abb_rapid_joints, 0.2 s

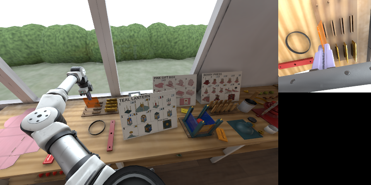R joints -56 97 93 58 83 92 -91, 829 302 186, 0 0 -100, 100 0 0, 2. Torso joints 671. Base. Head -7 39. Camera 255 -10 674, 77 -9 -63, -12 -99 0
MoveAbsJ [-56.2,97.2,92.6,57.8,82.5,91.6,-91.4], vmax, fine, tool0;
g_MoveTo 2.1;
Set_torso [670.9];
Set_base [0.0,0.0,0.0];
Set_head [-7.0,38.9];

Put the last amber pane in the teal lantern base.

MoveAbsJ [-56.1,101.4,90.3,58.7,80.1,95.6,-91.0], vmax, fine, tool0;
g_MoveTo 0.2;
Set_base [0.2,0.0,0.0];
Set_head [-7.1,38.9];
